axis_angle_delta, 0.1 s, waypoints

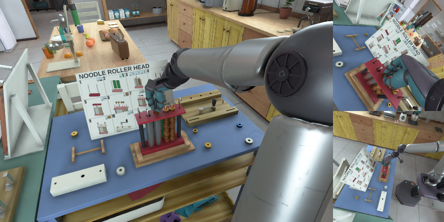R 589 -23 225, 4 0 -100, 91 41 4, 10, tips 15 34 124, 21 58 126, 4 59 126, -13 59 122, -28 61 109. Base. Camera 42 121 645, 75 -25 -61, -34 -94 -3

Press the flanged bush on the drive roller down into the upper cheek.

position: 0.0 0.0 -1.0; rotation: 0.89 0.45 -0.01 0.8; gripper: 0.2; thumb: 0.1 0.7 -0.2; index: -0.1 -0.5 -0.2; middle: 0.0 -0.3 -0.1; ring: 0.0 -0.1 0.0; little: 0.0 -0.1 0.0
base: 0.0 0.1 0.0
